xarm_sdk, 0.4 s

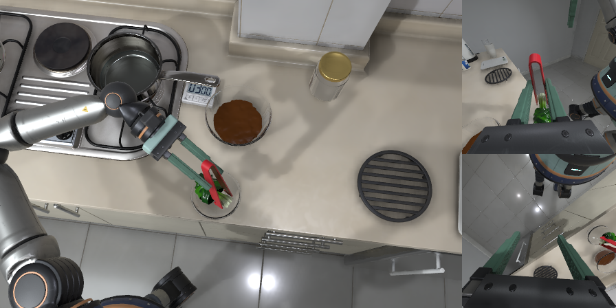R 330 -116 285, 0 0 -100, 0 100 0, 80. L 399 217 211, 24 -92 -30, -97 -26 2, 25. Camera 305 39 976, 19 24 -95, 79 -62 0
right.set_servo_cartesian([330.2, -116.3, 284.8, -180.0, 0.0, -180.0])
right.set_gripper_position(850)
left.set_servo_cartesian([399.2, 216.5, 211.4, 176.1, -72.6, -71.2])
left.set_gripper_position(268)

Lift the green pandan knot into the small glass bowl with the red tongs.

left.set_servo_cartesian([399.9, 217.0, 167.6, 176.1, -72.6, -71.2])
left.set_gripper_position(169)
